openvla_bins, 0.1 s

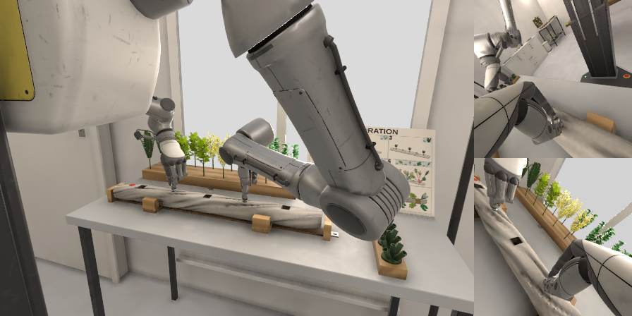R 25 111 872, -1 96 27, -5 -27 96, 2, tips 16 37 135, 17 63 136, 7 47 80, -11 43 71. L -220 88 957, 1 96 28, -60 -22 77, 2, tips 16 -37 134, 17 -63 135, 7 -47 80, -11 -44 71. Base. Camera 397, 0 -96 -27

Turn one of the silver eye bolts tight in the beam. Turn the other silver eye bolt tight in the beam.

128 127 128 127 168 139 0 128 128 128 128 128 128 128 128 128 128 128 128 128 128 128 129 168 140 2 128 128 128 128 128 128 128 128 128 128 128 128 128 128 128
